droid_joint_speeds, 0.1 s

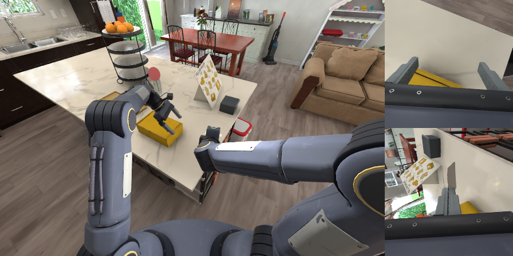R joints -59 20 -21 127 86 -49 32, 459 -92 218, 83 -20 -53, -51 12 -85, 0. L joints -19 51 -31 61 38 83 -115, 583 84 166, -11 -56 -82, -97 24 -3, 110. Torso joints 582. Base. Head 0 46. Camera 53 -2 682, 70 0 -72, 0 -100 0

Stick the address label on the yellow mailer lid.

[0.00, -0.02, 0.00, 0.02, -0.01, 0.00, 0.01, 1.00, -0.01, -0.01, 0.00, 0.01, 0.00, -0.01, 0.01, 0.00, 0.000, 0.040, 0.274, -0.23, 0.00, 0.00]
